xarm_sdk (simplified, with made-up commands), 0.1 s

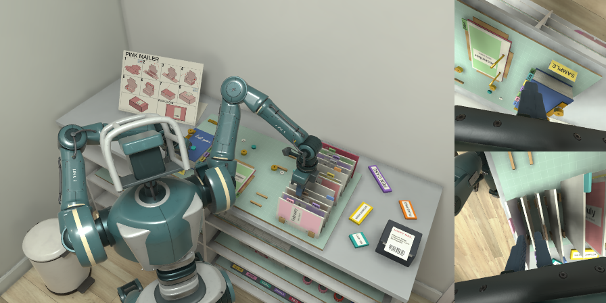R -51 -499 185, 1 1 -100, 49 -87 0, 16. L 332 -222 147, 9 -41 -91, 76 62 -20, 0. Base. Camera -722 157 1233, 64 -34 -69, -47 -88 1
right.set_servo_cartesian([-50.9, -499.2, 184.8, -179.8, -0.6, 29.3])
right.set_gripper_position(123)
left.set_servo_cartesian([331.8, -222.1, 146.7, -167.5, 21.7, 133.6])
left.set_gripper_position(0)
base.move(0.0, 0.0, 0.0)

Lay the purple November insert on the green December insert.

right.set_servo_cartesian([-54.6, -500.1, 178.2, -179.8, -0.6, 29.3])
base.move(-0.1, 0.1, 0.0)
